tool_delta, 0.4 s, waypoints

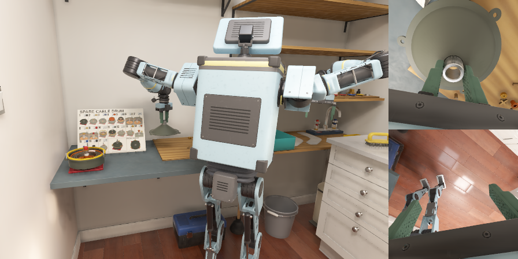R 675 242 1273, 0 100 0, 90 0 -43, 110. L -190 356 1569, 0 100 -1, 66 0 75, 32. Base. Camera 1359, 1 25 97, 100 -3 0

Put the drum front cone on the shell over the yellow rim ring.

R500500500 L494355462500500499486 B500500500
